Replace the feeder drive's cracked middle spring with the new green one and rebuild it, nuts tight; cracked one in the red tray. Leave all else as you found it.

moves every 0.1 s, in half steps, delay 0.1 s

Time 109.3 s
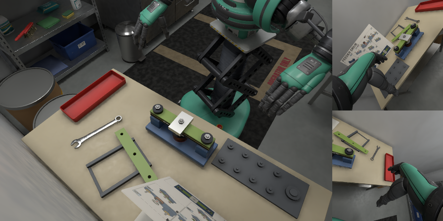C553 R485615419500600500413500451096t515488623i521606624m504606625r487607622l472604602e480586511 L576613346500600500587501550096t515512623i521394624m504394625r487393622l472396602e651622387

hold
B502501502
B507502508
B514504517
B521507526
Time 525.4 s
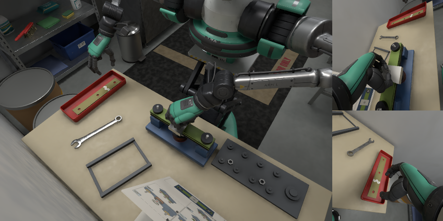C553 R431646419500600500425500434054t515512625i524581625m507581625r490540566l478539560e454604521 L509646348500600499600500494005t518468607i518440608m507456564r490459557l479460552e614578337

L498502501502590499500e476586478
L498502501502600499500r499499499l500499499
L498502501504608498500
L498502501504614498500
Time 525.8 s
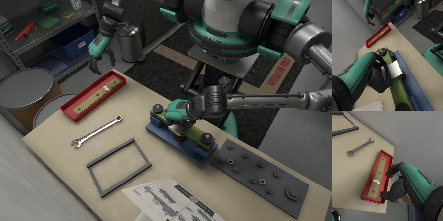C553 R431646419500600500425500434054t515512625i524581625m507581625r490540566l478539560e454604521 L508646348500600499568499427005t518468607i518440608m507455563r490458556l478458551e605594332

L499502503502616499500e401516496
L499502503502618499500
L499502503504618498500e389496513
L499502503503612496500
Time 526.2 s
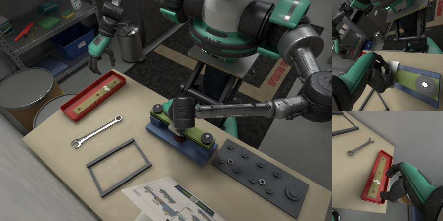C553 R431646419500600500425500434054t515512625i524581625m507581625r490540566l478539560e454604521 L508646348499600500491499400005t518468607i518440608m507455563r489458556l478458551e585596333

L498500501501574497500e433490516
L498500501501532497500
L500500500
hold
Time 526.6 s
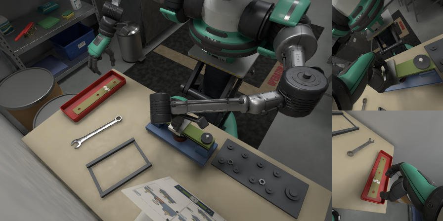C553 R431646419500600500425500434054t515512625i524581625m507581625r490540566l478539560e454604521 L509646349499600500458500409005t518468607i518440608m507455563r489458556l478458551e576595335

Lt501489494i502512493r500499500
L498500501499498498500t500496498i500505498
L498500501500494500500t500501500i500499500r500501500
L498500501500494500500t500502500r500501500
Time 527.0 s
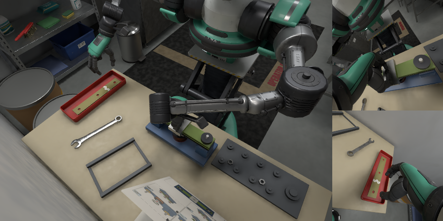C553 R431646419500600500425500434054t515512625i524581625m507581625r490540566l478539560e454604521 L508646349500600500460500408005t518468606i518440609m507455563r490457556l478458551e576595335

L500500500500490500500t500503500i500498500
L500500500499454498500t500503500i500498500
L499500498500412500500t500505500i500494499m500500501r500500501l500500501e575500485
L501500497500390500500t499505500i499493499m500501505r500500503l500502504
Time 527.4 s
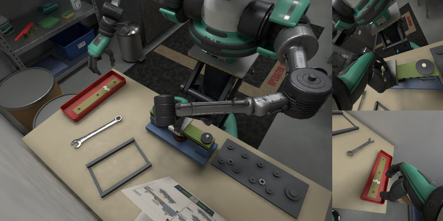C553 R431647419501600500425500434054t515512625i524581625m507581625r490540566l478539560e454604521 L508646348500600499491499400011t518472606i518437608m507455563r490458556l478458551e584595333

L503498496500384500500t499503500i499493500m500502507r500501504l500501503e607490492
L503498496501382502500i499497500m500501507r500501507l501501504
L501498497501382502500m500500506
L502498499501390502500i500501500r500501505l501502504e586472513
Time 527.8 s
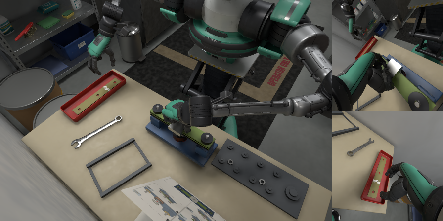C553 R431646419500600500425500434054t515512625i524581625m507581625r490540566l478539560e454604521 L508646347501600499568499427016t517475606i517431608m507457571r490459563l478460555e605593332

L502496499501398502500r500500502
L503496501501406502500m500500501r500500502l501501503e547454515
L503500501501412502500
L503500501500416500500l500500501
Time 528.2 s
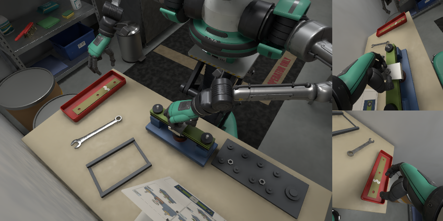C553 R431646419500600500425500434054t515512625i524581625m507581625r490540566l478539560e454604521 L509646347500600500599500487016t517475606i517431608m507457574r490460566l479461559e615585336

L501498502499414498500e498486501
L500498500499410498500
L500498500498404501500
L500498500498394501500
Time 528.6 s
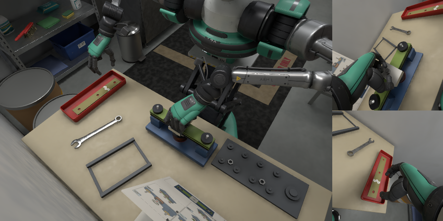C553 R431646419500600500425500434054t515512625i524581625m507581625r490540566l478539560e454604521 L509646348501600501591499541016t517475606i517432608m507457574r490460566l478461559e614583336

L500498500498386501500e404476494
L500500500499382498500
L501500502499382498500e379476511
L502502504499382498500
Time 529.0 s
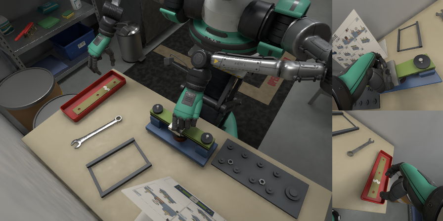C553 R431646419500600500425500434054t515512625i524581625m507581625r490540566l478539560e454604521 L509646348499600501524499597016t517475606i517432608m507457574r490460566l478461559e591577335

L502500504498384496500e389494524
L503498505500384496500e399468539
L503498505501396497500e418446550
L500498504499438498500
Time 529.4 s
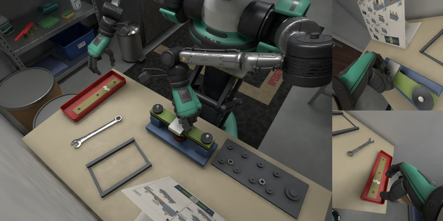C553 R431646419500600500425500434054t515512625i524581625m507581625r490540566l478539560e454604521 L510646348499600500454500589016t517475606i517432608m507457574r490460566l478461559e575575340

L499500503499478498500
hold
hold
hold
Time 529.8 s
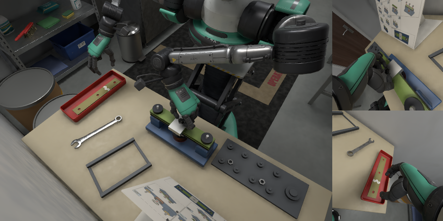C553 R431646419500600500425500434054t515512625i524581625m507581625r490540566l478539560e454604521 L510646349500600500438500579016t517475606i517432608m507457574r490460566l478461559e569570344

hold
hold
L501500502
hold
hold
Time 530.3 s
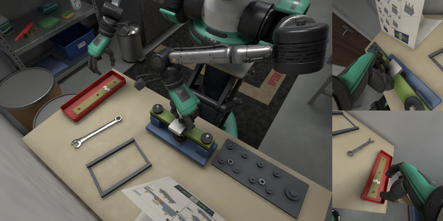C553 R431646419500600500425500434054t515512625i524581625m507581625r490540566l478539560e454604521 L510646349500600500439500579016t517475606i517432608m507457574r490460566l478461559e569570344

Lt500499500i500501500
L500500500500502500500t500495500i500505500
hold
L502498499500504500500i501505500
Li501505500
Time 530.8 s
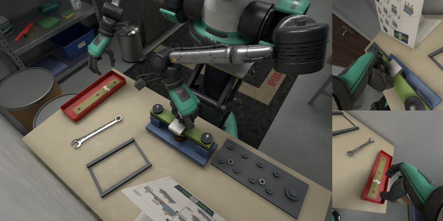C553 R431646419500600500425500434054t515512625i524581625m507581625r490540566l478539560e454604521 L510646349500600500440500580009t517470607i518436608m507457574r490460566l478461559e569570344

L500498500500502500500t501499500i501505500
L500500500500502500500t500498500i500505500
L500500500500510500500t500497500i499500500
L499500498501548502500t500499500i500501499e529486495
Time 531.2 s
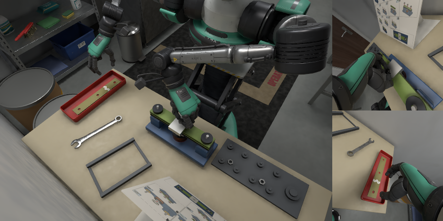C553 R431646419500600500425500434054t515512625i524581625m507581625r490540566l478539560e454604521 L510646349500600500442500581006t517469607i518440609m507457574r490460566l478461559e569570344

L498500496503590501500t500496498i501506497m500500499r500500499l501499499
L501500497502612499500t501491495i502512494m500500497r500500497l501499498
L501498497500616500500t502487493i503515492l501500497e596496479
L499498498500616500500m500500497r500500497l501500497
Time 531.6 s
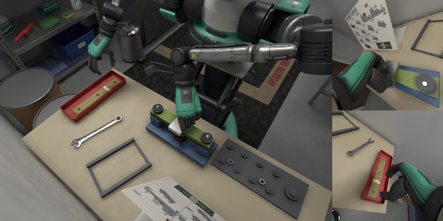C553 R431646419500600500425500434054t515512625i524581625m507581625r490540566l478539560e454604521 L509646348500600501512499599005t517468606i518440608m507456571r490459564l479461557e585568340

L499498498500616500500t502486493i503515492m500500497r500500497e614518484
L498500501501616502500m500500497r500500497l500500498e613524491
L498500501501614502500m500500497r500500497l500500498
L498500501501602502500m500500497r500500497l500500498
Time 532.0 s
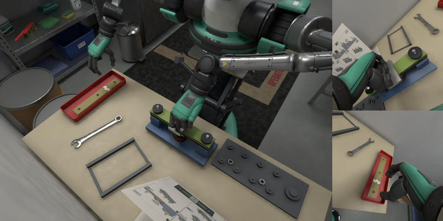C553 R431646419500600500425500434054t515512625i524581625m507581625r490540566l478539560e454604521 L509646348501600500575499566004t517468607i518440608m507456568r490460561l479461555e602571338

L498502501500590500500
L498502501502584499500m500500497r500499497l500499498
L498500501501582502500
L498500501501580502500e508562483
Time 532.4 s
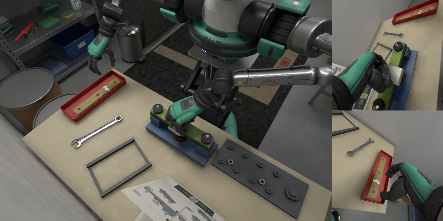C553 R431646419500600500425500434054t515512625i524581625m507581625r490540566l478539560e454604521 L509646348501600500600499499004t517468607i519441609m507456564r490459557l479460552e614579337

L499502503500584500500m500499498r500499499l500499499e492584479
L499502503500594500500e468580480
L499502503500604500500
L499502503502610499500r499499499l500499500
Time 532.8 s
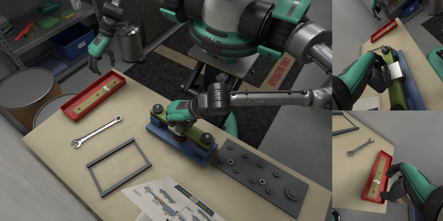C553 R431646419500600500425500434054t515512625i524581625m507581625r490540566l478539560e454604521 L508646348500600499579500438005t517468607i519441609m507455563r490458557l478459551e609593333

L499502503502614499500
L502502504500618500500e397514498
L502502504500618500500
L502502504499618498500e391492514
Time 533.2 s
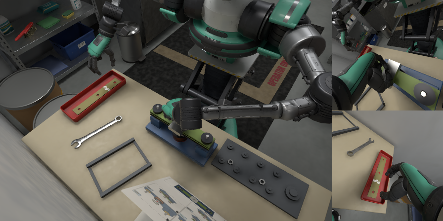C553 R431646419500600500425500434054t515512625i524581625m507581625r490540566l478539560e454604521 L508646348499600500518500402005t517468607i519441609m507455563r489458556l478458551e594597332

L501502502499606498500
L501502502499566498500
Le478492506
L500502500497504499500
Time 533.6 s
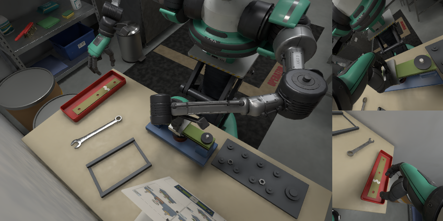C553 R431646419500600500425500434054t515512625i524581625m507581625r490540566l478539560e454604521 L508646349499600501460501409005t517468607i519441609m507455563r489458556l478458551e577597335

hold
L500500500500500500500
hold
hold
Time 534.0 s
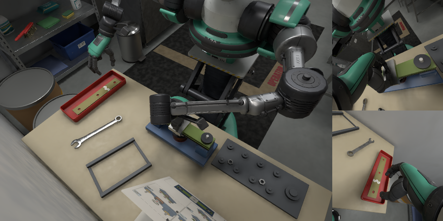C553 R431646419500600500425500434054t515512625i524581625m507581625r490540566l478539560e454604521 L508646349499600502459502409005t517468607i519441609m507455563r489458556l478458551e576596335

hold
L500500500500500500500
hold
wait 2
L500500500497498499500t502487493i502513492
